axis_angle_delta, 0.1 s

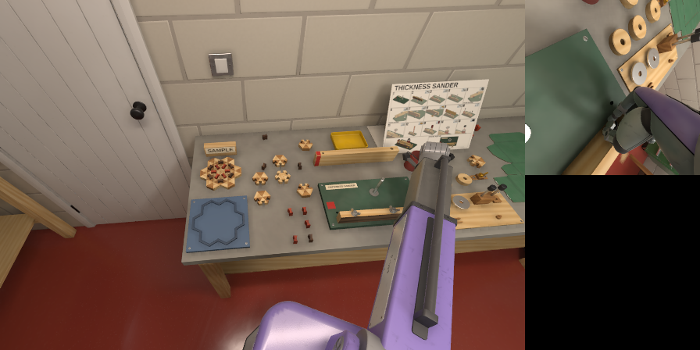R 632 -170 44, -55 27 -79, 31 -81 -50, 0, tips 15 36 121, 16 61 122, 7 32 71, -7 27 63, -17 31 57. Base. Camera 25 196 831, 57 20 -80, 33 -94 0

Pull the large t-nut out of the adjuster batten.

position: 0.0 0.1 -0.3; rotation: 0.93 0.26 0.24 0.7; thumb: 0.3 2.4 -1.1; index: 0.4 -2.6 -1.0; middle: 0.0 0.1 -0.2; ring: -0.1 0.1 0.0; little: 0.1 0.0 0.1
base: 0.0 0.0 0.0
